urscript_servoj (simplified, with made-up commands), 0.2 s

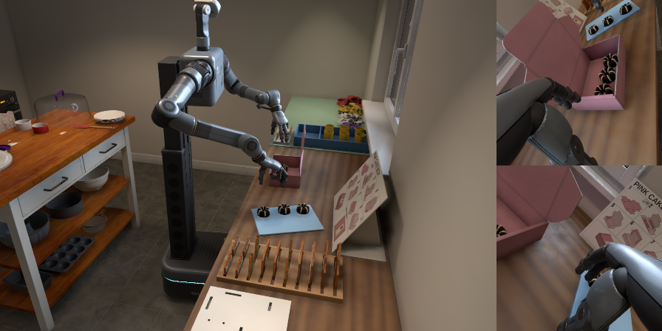R joints -30 71 -6 121 48 -31 20, 422 -395 118, 0 6 -100, 98 19 1, 74, tips 17 1 124, 28 91 124, 6 92 125, -13 40 67. L joints 10 50 -43 128 41 -58 3, 436 89 143, -1 0 -100, -58 82 0, 96, tips 16 13 122, 29 -105 124, 6 -107 125, -13 -40 67. Torso joints 841. Base. Camera 449 -1839 891, -8 90 -44, 99 10 2
right: servoj([-0.5230, 1.2429, -0.1110, 2.1037, 0.8355, -0.5472, 0.3560])
right: rq_move(59)
right: set_thumb([0.017, 0.001, 0.124])
right: set_index([0.028, 0.091, 0.124])
right: set_middle([0.006, 0.092, 0.125])
right: set_ring([-0.013, 0.040, 0.067])
left: servoj([0.1766, 0.8756, -0.7447, 2.2308, 0.7092, -1.0037, 0.0605])
left: rq_move(0)
left: set_thumb([0.016, 0.013, 0.122])
left: set_index([0.029, -0.105, 0.124])
left: set_middle([0.006, -0.107, 0.125])
left: set_ring([-0.013, -0.040, 0.067])
set_torso([0.841])
set_base([0.000, 0.000, 0.0000])

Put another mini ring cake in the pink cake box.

right: servoj([-0.5788, 1.1202, -0.0466, 2.1088, 0.6126, -0.6461, 0.5041])
right: set_ring([-0.013, 0.041, 0.066])
left: rq_move(1)
left: set_thumb([0.017, 0.013, 0.122])
left: set_index([0.029, -0.106, 0.124])
left: set_middle([0.006, -0.108, 0.125])
set_base([0.000, 0.000, -0.0002])
